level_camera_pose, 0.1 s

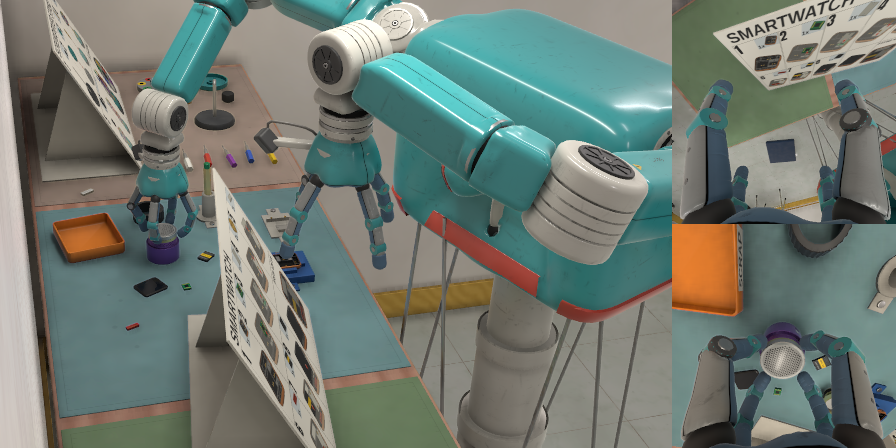R -242 934 1550, 0 100 0, 98 0 -19, 50, tips 0 -32 123, 31 0 122, 0 31 122, -31 0 123. L 38 626 1052, 0 100 0, -61 0 79, 126, tips 0 73 123, 73 0 123, 0 -73 123, -73 0 123. Base. Camera 991, 3 51 86, 100 -5 0
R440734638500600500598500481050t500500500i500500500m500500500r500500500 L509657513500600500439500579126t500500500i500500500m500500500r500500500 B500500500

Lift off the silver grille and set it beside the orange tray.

R439733638500600500598500481043t500503500i496500500m500496500r502500501
